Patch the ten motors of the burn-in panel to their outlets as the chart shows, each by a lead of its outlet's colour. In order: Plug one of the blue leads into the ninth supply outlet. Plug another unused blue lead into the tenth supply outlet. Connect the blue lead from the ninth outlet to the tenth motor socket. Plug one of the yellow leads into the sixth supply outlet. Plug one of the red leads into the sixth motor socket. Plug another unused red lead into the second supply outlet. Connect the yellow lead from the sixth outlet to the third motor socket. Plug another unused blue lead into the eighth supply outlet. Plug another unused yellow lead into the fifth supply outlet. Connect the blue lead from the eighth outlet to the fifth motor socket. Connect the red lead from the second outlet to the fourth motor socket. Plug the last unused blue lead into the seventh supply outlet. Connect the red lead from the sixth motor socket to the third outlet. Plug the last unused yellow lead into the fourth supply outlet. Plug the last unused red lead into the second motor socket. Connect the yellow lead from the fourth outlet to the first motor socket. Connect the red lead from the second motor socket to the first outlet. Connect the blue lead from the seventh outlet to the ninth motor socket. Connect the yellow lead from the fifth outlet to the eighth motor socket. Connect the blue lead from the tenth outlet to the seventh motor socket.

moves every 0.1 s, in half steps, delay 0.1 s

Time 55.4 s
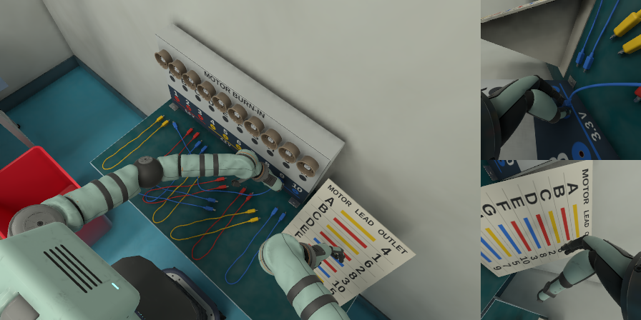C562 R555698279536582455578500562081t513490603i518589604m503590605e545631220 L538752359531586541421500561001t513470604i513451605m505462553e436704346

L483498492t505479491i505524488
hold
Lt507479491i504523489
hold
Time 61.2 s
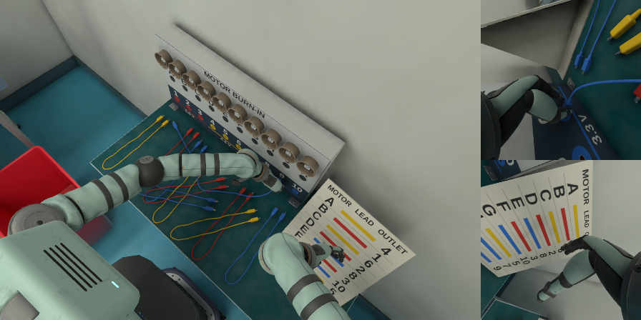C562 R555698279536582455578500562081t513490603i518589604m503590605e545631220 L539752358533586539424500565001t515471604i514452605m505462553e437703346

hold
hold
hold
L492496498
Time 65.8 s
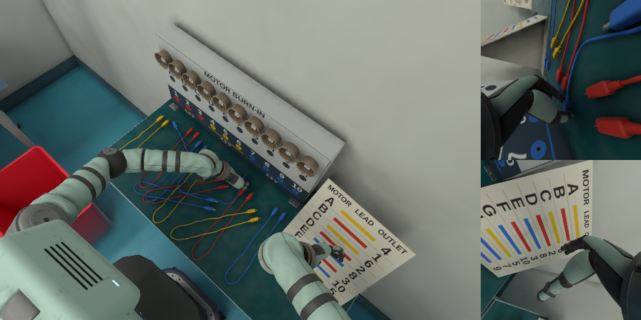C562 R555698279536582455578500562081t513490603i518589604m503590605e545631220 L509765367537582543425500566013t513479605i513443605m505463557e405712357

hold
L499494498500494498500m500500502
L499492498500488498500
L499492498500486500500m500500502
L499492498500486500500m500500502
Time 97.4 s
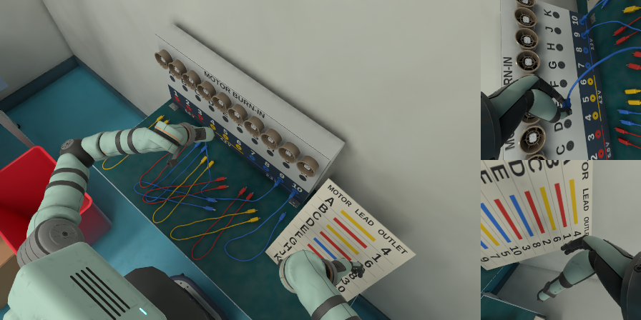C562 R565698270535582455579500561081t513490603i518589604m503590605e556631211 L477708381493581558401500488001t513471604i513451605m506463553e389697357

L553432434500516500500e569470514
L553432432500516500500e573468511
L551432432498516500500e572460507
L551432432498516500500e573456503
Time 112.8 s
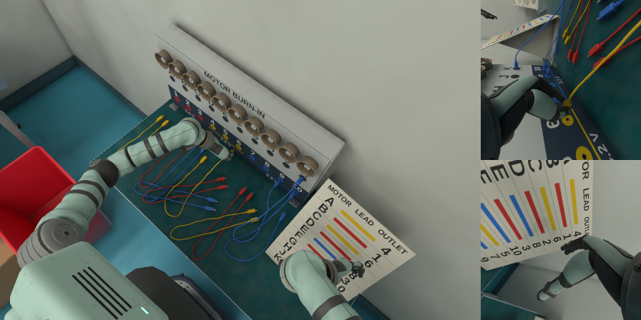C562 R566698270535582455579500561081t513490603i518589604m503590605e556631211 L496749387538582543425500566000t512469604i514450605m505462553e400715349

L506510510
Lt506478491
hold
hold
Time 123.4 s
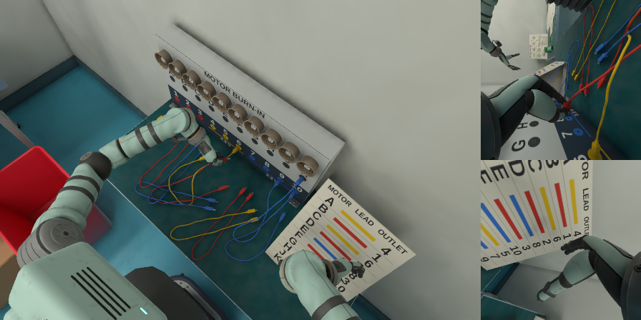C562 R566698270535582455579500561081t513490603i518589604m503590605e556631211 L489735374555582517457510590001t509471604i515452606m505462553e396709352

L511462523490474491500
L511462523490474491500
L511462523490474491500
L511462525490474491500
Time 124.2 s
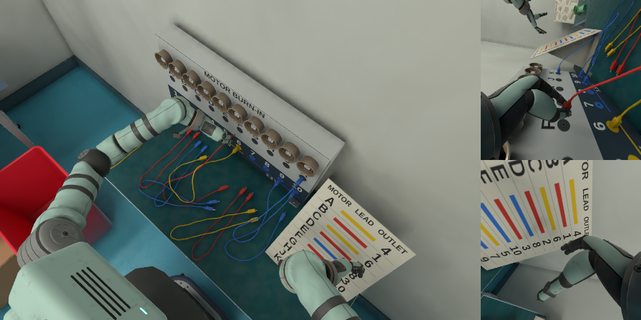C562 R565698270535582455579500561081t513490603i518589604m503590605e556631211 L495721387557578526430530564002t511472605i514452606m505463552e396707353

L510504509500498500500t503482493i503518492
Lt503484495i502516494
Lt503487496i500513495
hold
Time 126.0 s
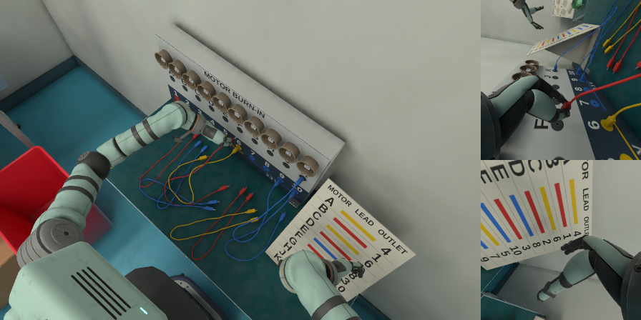C562 R565698270535582455579500561081t513490603i518589604m503590605e556631210 L495727384554579529427526564001t508471604i515452606m505463552e394710352

L503582460516500518500
L501584459516500518500t506483494i498515493
L501582461514500518500t507480493i500519492
L500572475511500513500t508478491i501521489
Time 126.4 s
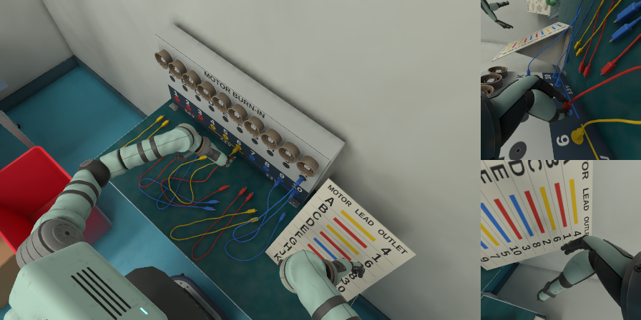C562 R566698270535582455579500561081t513490603i518589604m503590605e556631211 L495746376543581539425508566000t508470604i517453606m505463552e393716348

L499560487t508476490i501524488
L499546494501500502500t508478491i502523489
L499530496t508485495i502515494
L498522500t507487496i502514495
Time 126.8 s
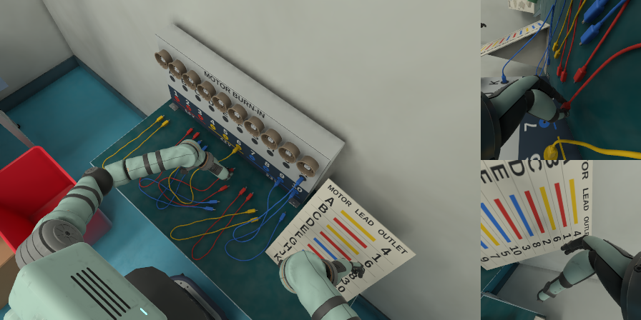C562 R566698270535582455579500561081t513490603i518589604m503590605e556631211 L495760373538582543425500566000t507470604i514452606m505463552e395721344

L499520498
L499512498t505487496
Li502515494
hold
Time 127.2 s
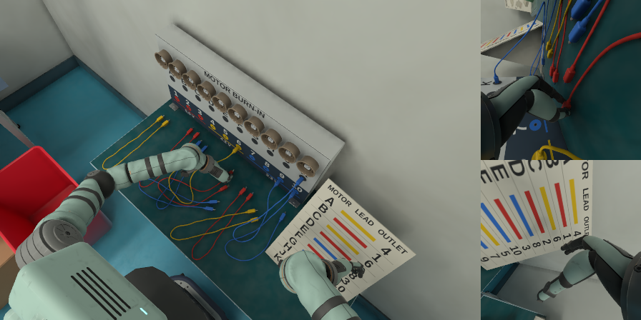C562 R566698270535582455579500561081t513490603i518589604m503590605e556631211 L495765373538582543425500566002t511471604i513451606m505463552e396723343

Lt502487496
Lt501490497i502511496
Lt500496499i500504499
Lt501500500i500499500
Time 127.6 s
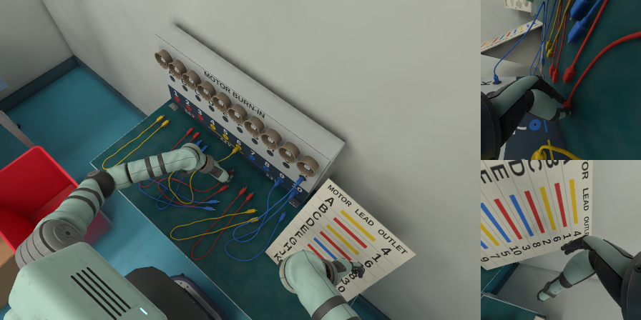C562 R566698270535582455579500561081t513490603i518589604m503590605e556631211 L495765373538582543425500566002t511472605i513452606m505463552e396723343

Lt501501500i500499500
Lt501502500i500498500
Lt500502500i500498500
Lt500505499i499494499m500500502
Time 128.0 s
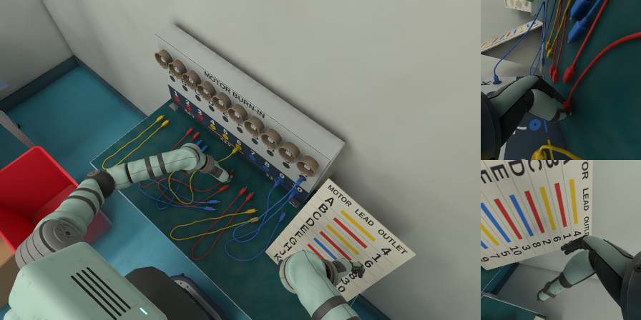C562 R566698270535582455579500561081t513490603i518589604m503590605e556631211 L495765373538582543425500566005t511474605i513449606m505463552e396723343

Lt501505499i500494499m500500503
Lt501503500m500501507
Li500498500m500501504
Lm500500502
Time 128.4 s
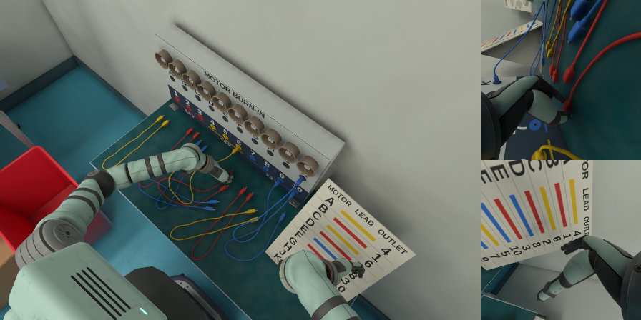C562 R566698270535582455579500561081t513490603i518589604m503590605e556631211 L495765373538582543425500566012t512478604i513443605m506463556e395723343

Lm500500502
hold
Li500501500
Lm500500502
L499494498
L498484500m500500502
L500474502500498500500
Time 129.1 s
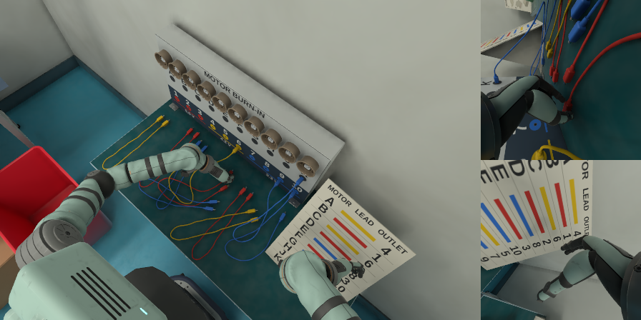C562 R566698270535582455579500561081t513490603i518589604m503590605e556631211 L495765373538582543425500566012t512478605i513443605m506464561e395723343

L500480500
Lm500500501
hold
L498496500
hold
L499504498
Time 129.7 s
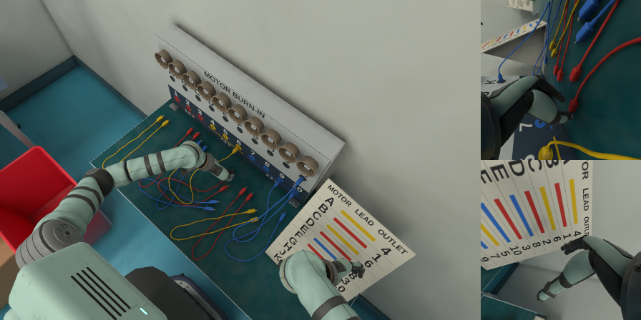C562 R566698270535582455579500561081t513490603i518589604m503590605e556631211 L495762373537582544424500565012t512478605i513443605m506464562e395721344

L500514498
L500516498
L499512498
L498506500
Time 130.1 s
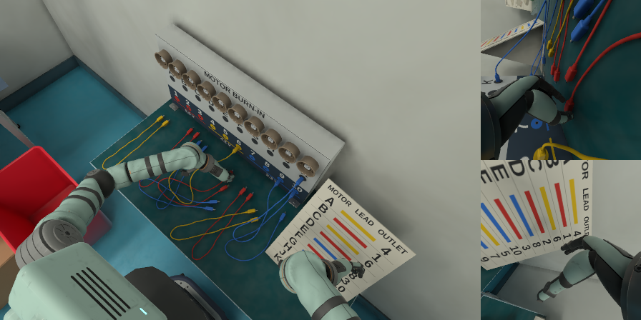C562 R566698270535582455579500561081t513490603i518589604m503590605e556631211 L495764373537582544424500565012t512478605i513443605m506464562e396722343

hold
hold
Lt501496500i500503500
L499494498t501494500i500505500
Lt500494500i500505500
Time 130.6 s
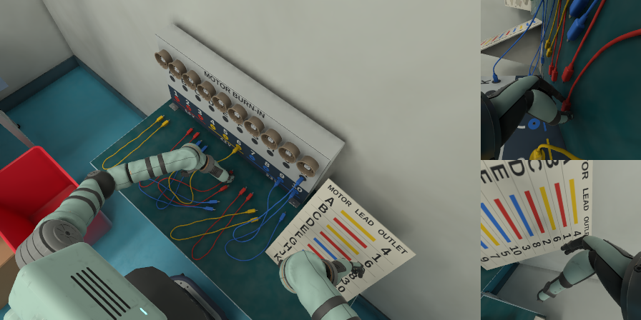C562 R566698270535582455579500561081t513490603i518589604m503590605e556631211 L495766373537582544424500565011t512478605i513444605m506464562e396723343

Lt500494500i500505500
Lt500495500i501505500
Lt500499499i500502499
Lt501493497i501507497m500500499
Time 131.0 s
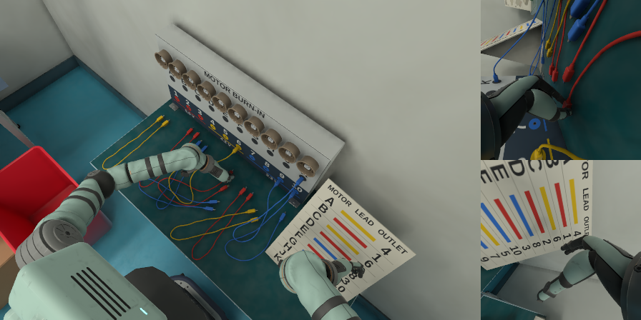C562 R566698270535582455579500561081t513490603i518589604m503590605e556631211 L495765373537582544424500565003t513472605i513449606m506464562e396723343

Lt501487495i502513495m500500497
Lt502483494i503516494
L498492500t502481493i503518493m500500497
L498470500t503479491i504520491m500500497
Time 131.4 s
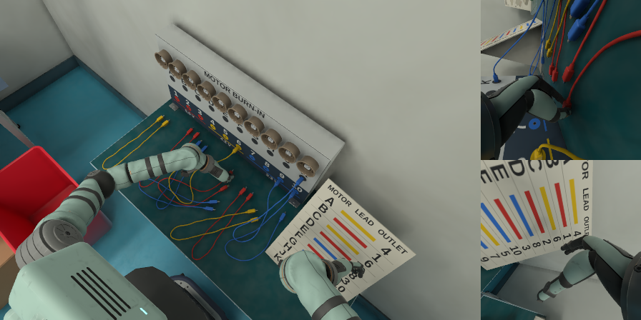C562 R566698270535582455579500561081t513490603i518589604m503590605e556631211 L495765373537582544424500565001t513471604i513450605m506464560e396723343

L500444498t503478491
L500420498m500500497
L500402502499500498500i504521491
L497400512494500492500
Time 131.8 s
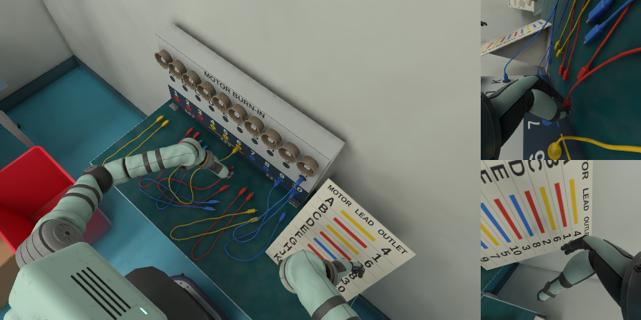C562 R566698270535582455579500561081t513490603i518589604m503590605e556631211 L495755373537582544424500565000t513470604i513451605m506464557e394718346

L497406522491500488500m500500498e500470518
L497414532486502482500e503478513
L495418538482502479500e507480512
L497424540482502479500i504521490m500499498
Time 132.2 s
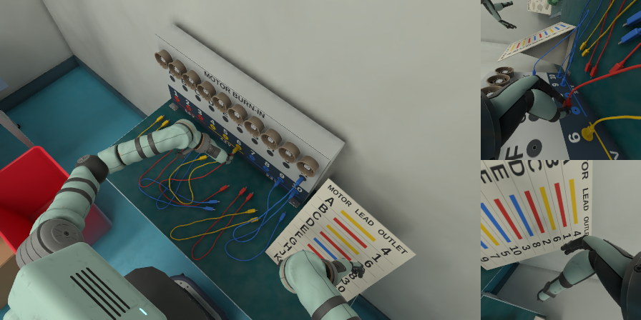C562 R566698270535582455579500561081t513490603i518589604m503590605e556631211 L495734378545581538425511565000t513470604i513451605m506463555e393711351

L500432543482500479500
L509462541487500485500
L519490533
L514500518499500498500
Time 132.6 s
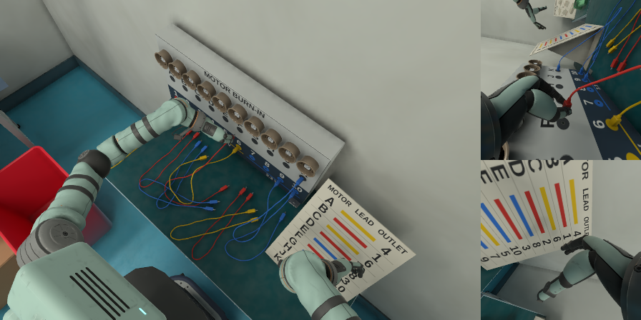C562 R565698270535582455579500561081t513490603i518589604m503590605e556631211 L496721387556578527428530563001t513470604i513451605m506462553e397708353

hold
hold
hold
L499498498
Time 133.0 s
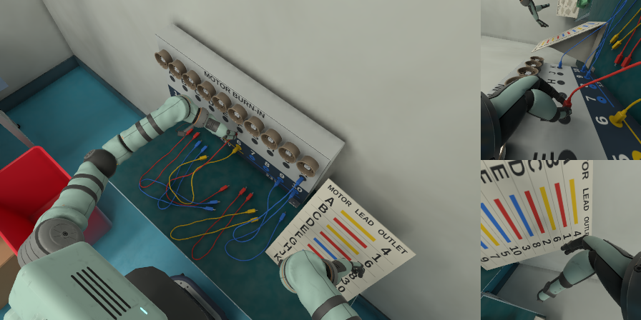C562 R566698270535582455579500561081t513490603i518589604m503590605e556631211 L498722390557578526429531563001t513470604i513451605m506462553e400707353

hold
hold
hold
hold
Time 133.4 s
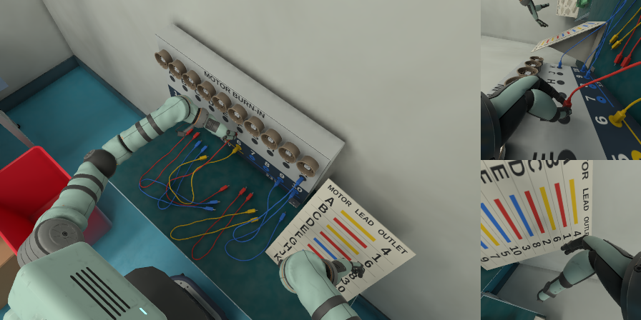C562 R566698270535582455579500561081t513490603i518589604m503590605e556631211 L498722390557578526429531563001t513470604i513451605m506462553e400707353

hold
hold
hold
L503496503500500502500
L507496506497500503500
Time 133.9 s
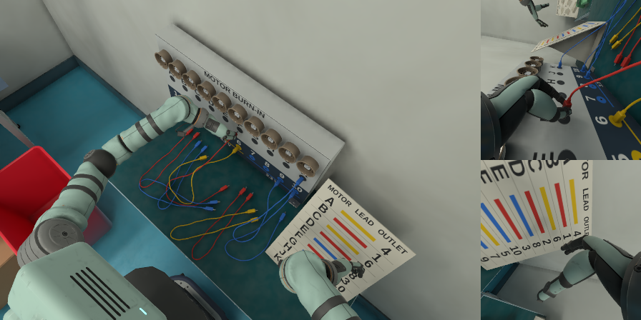C562 R565698270535582455579500561081t513490603i518589604m503590605e556631211 L498722390557578526429531563001t513470604i513451605m506462553e400707353

L507496506
L505498505
L503496505
L503496503
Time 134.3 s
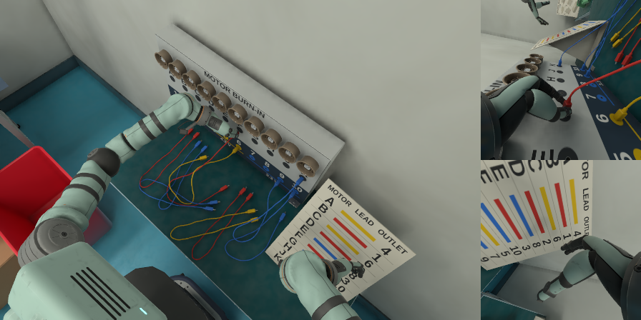C562 R566698270535582455579500561081t513490603i518589604m503590605e556631211 L499722392556579525428531562001t513470604i513451605m506462553e403706354

hold
L502498500
hold
hold
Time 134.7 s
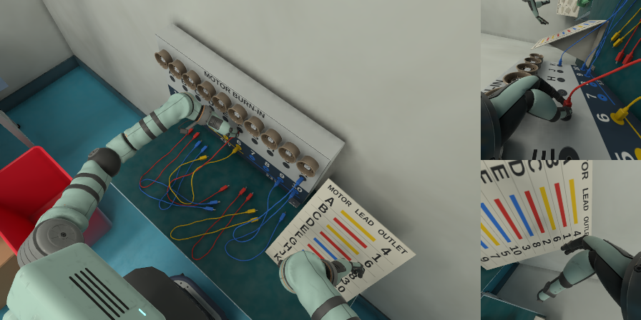C562 R565698270535582455579500561081t513490603i518589604m503590605e556631211 L500722392556579525428531562001t514470604i513451605m506462553e403706354

hold
hold
L501498502
L503498505t502474487i505524487
L504498507t502473487i505525487
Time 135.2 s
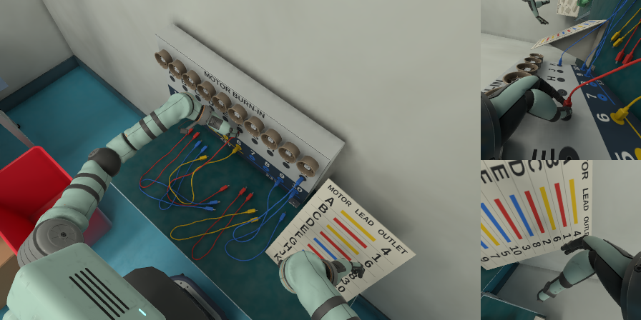C562 R565698270535582455579500561081t513490603i518589604m503590605e556631211 L500722392556579525428531562001t514470604i513451605m506462553e404706354

L504500507t502473486
L505500505t502473487i505526486
hold
L503500505
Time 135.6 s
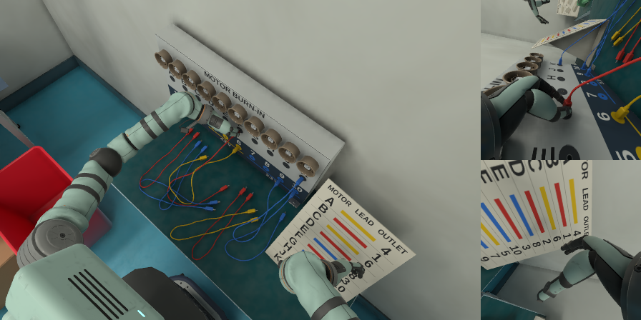C562 R565698270535582455579500561081t513490603i518589604m503590605e556631211 L500722393556579525428531563000t514470604i514451605m506462553e405705354

hold
hold
hold
hold
L506500508
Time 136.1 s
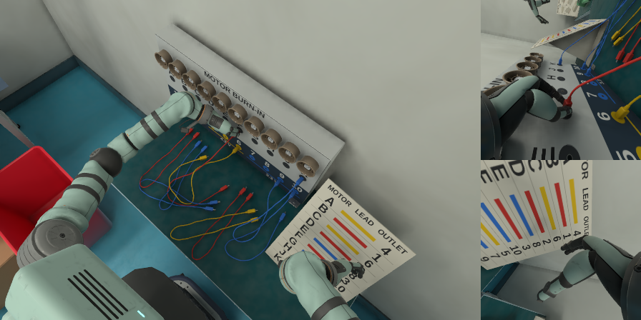C562 R565698270535582455579500561081t513490603i518589604m503590605e556631211 L500722393556579525428531563001t514470604i514451605m506462553e405705354

L507500512
L509500514
L509502512
L506500510
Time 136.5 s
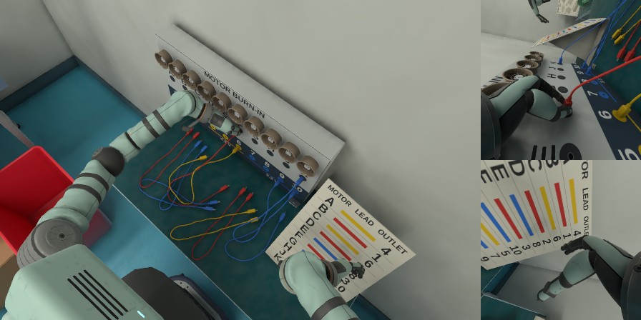C562 R565698270535582455579500561081t513490603i518589604m503590605e556631211 L501722394556579525428531563001t515470604i514451605m506462553e407705354

hold
L500500502
L494498492
hold
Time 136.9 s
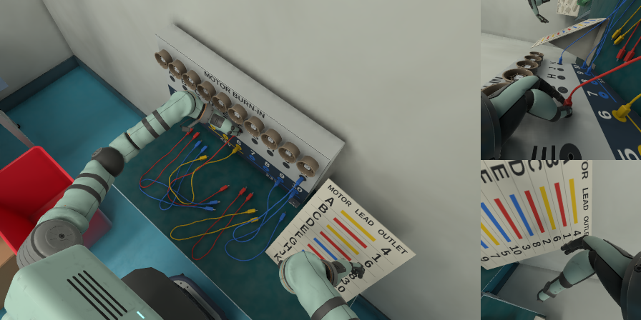C562 R566698270535582455579500561081t513490603i518589604m503590605e556631211 L501722394556579525428531563001t514470604i514451605m506462553e407705354

hold
hold
hold
Lt504473486
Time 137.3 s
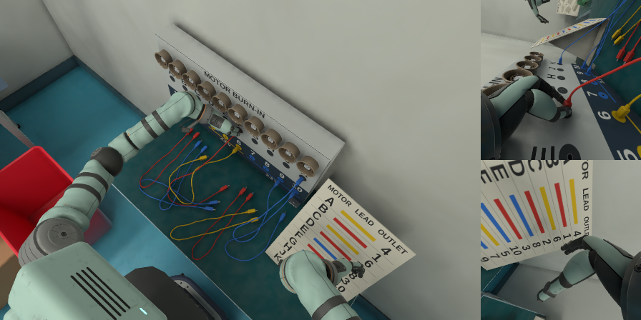C562 R566698270535582455579500561081t513490603i518589604m503590605e556631211 L501722393556579525428531562001t513470604i514451605m506462553e405705354

L497496497
Lt502485495i502514495
Lt500501500i500501500
Li500499500
Lt500501500i500499500
Lt500501500i500499500
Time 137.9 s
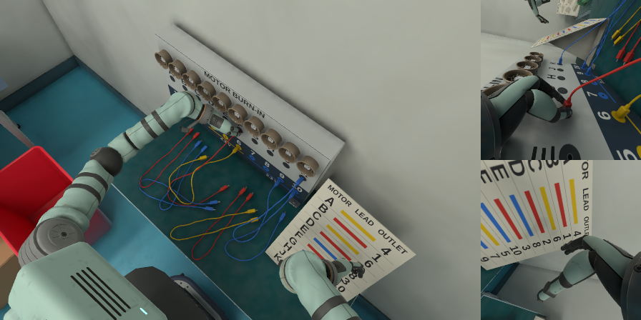C562 R566698270535582455579500561081t513490603i518589604m503590605e556631211 L501722393556579525428531562004t513472604i513448606m506462553e405706354

Lt500502500i500498500
Lt500506500i500495500m500501504
Li500495499
Li500497500m500501506
Lm499500505
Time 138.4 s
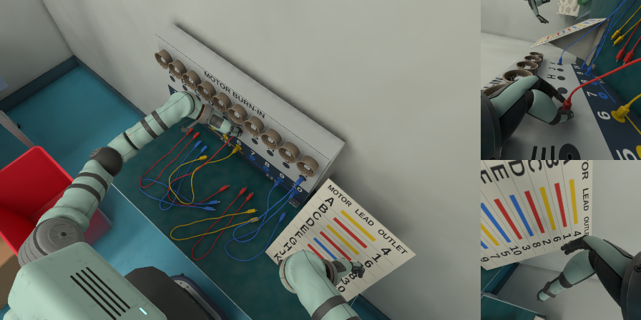C562 R566698270535582455579500561081t513490603i518589604m503590605e556631211 L500722393556579525428531562011t513477604i513444605m506464556e405706354

L495490495m499500505
L484476490m500499503
L474468481502500500500m500500502
L468466470503500503500m500500501
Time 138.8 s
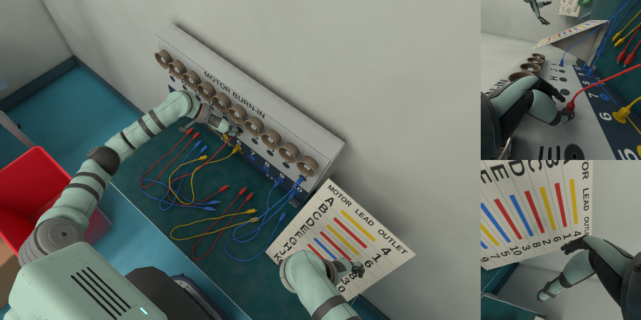C562 R566698270535582455579500561081t513490603i518589604m503590605e556631211 L498719392556579526428530562012t513478604i513443606m505463561e403705354

L474474471508500510500
L488486483515502516500
L500494492520502519500
L503498497522502522500
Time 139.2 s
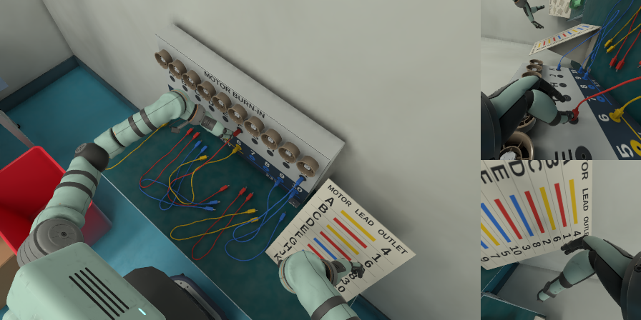C562 R565698270535582455579500561081t513490603i518589604m503590605e556631211 L494715388549581533426518565012t513478604i513443606m505464562e396702355

L501496496518500519500
L499494496513500513500
L499496498508500508500
hold
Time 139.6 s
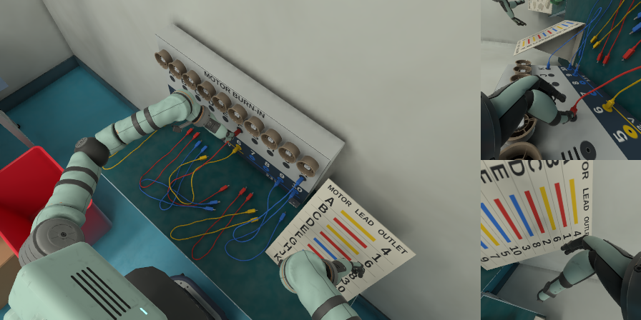C562 R566698270535582455579500561081t513490603i518589604m503590605e556631211 L494715388539582543425501566012t513478604i513443606m505464562e397697357

hold
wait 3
L499496496
hold
hold
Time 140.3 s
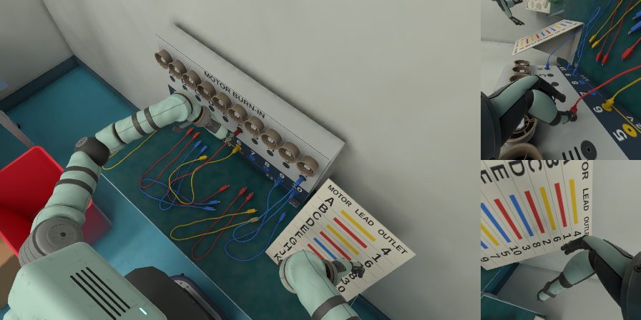C562 R566698270535582455579500561081t513490603i518589604m503590605e556631211 L494715388538582543425500566012t513478604i513443606m505464562e397697358

hold
B500503500
B500513500
B499527500
B498540501
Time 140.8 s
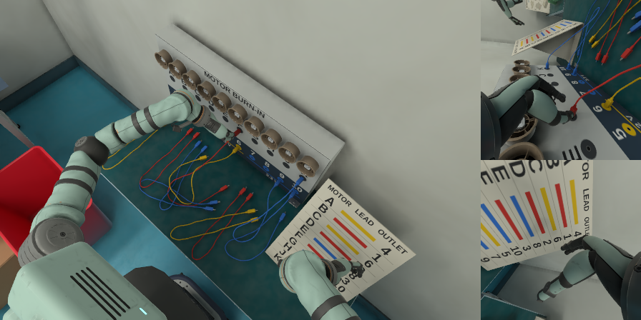C562 R565698271535582455579500561081t513490603i518589604m503590605e554631212 L493715388538582544425500566012t513478604i513443606m505464562e395697359

B498550501
B499557501
B499559501
B498556501
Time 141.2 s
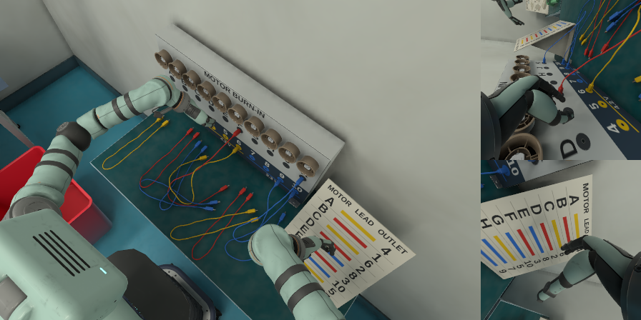C562 R547697286536582455579500562081t513490603i518589604m503590605e537631226 L475715403538582543425500566012t513478604i513443606m505464562e378697372

B498551500
B499543500
B499531501
B499517501
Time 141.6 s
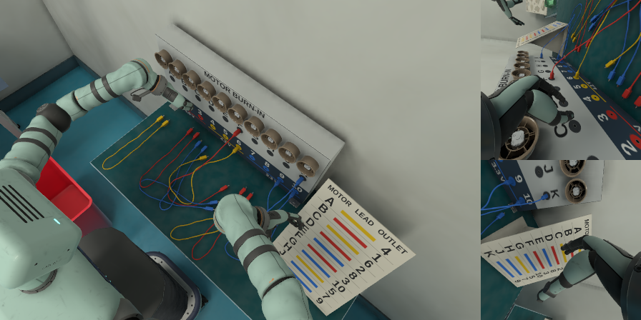C562 R529697300536582455579500562081t513490603i518589604m503590605e520631240 L458715418538582543425501566012t513478604i513443606m505464562e361697387

hold
L509494490501500502500
hold
hold
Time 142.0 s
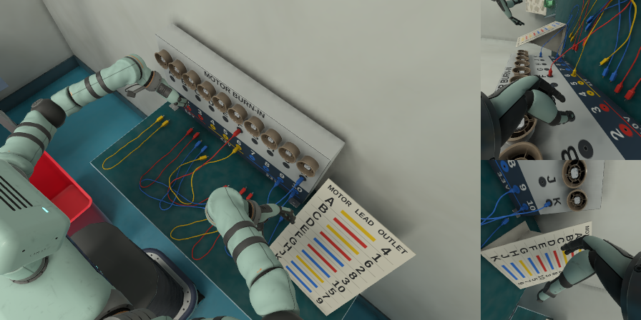C562 R527698303535582455579500562081t513490603i518589604m503590605e517631243 L455715420538582544425500566012t513478604i513443606m505464562e358697390

hold
hold
hold
hold
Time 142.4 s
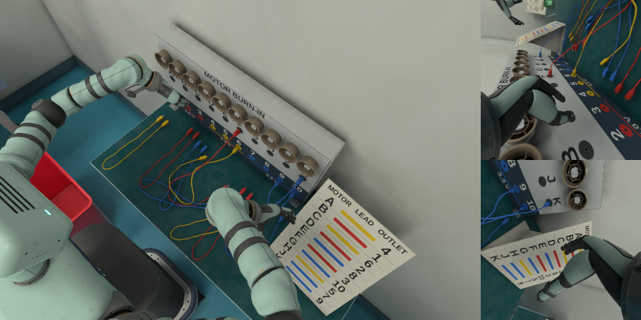C562 R526698303536582455579500562081t513490603i518589604m503590605e517631243 L454715420538582544425500566012t513478604i513443606m505464562e358697389

hold
hold
L498524500
L496554499500498500500
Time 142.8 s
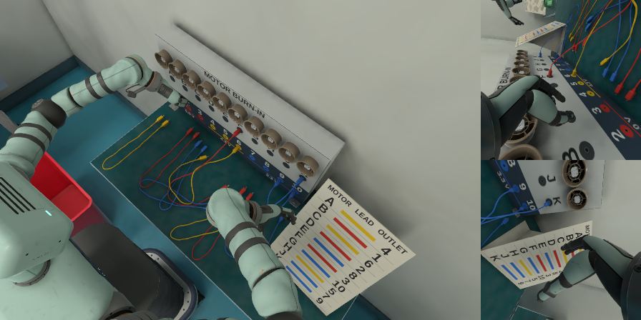C562 R527698303535582455579500562081t513490603i518589604m503590605e517631243 L455715420538582544425500566012t513478604i513443606m505464562e358697389

L496576499500496500500
L499592498500494500500
L499600498
L497600497500496500500
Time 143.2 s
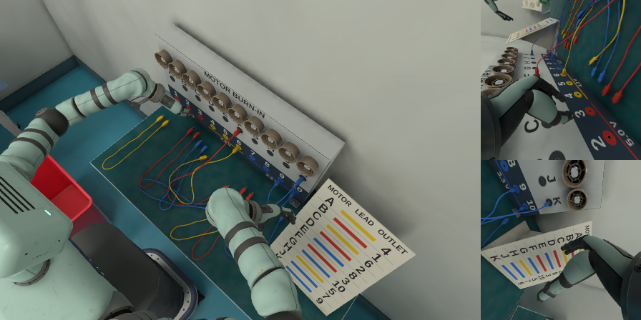C562 R527698303536582455579500562081t513490603i518589604m503590605e517631243 L455732420536582544423500564012t513478604i513443606m505464562e357705386

L497598497500496500500
L497592497500496500500
L497572497
L499550498
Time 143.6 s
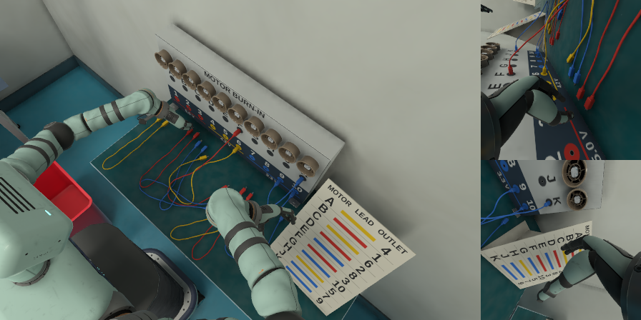C562 R527698303536582455579500562081t513490603i518589604m503590605e517631243 L454754420535582545421500562012t513478604i513443606m505464562e359716380

L499526498
hold
hold
hold
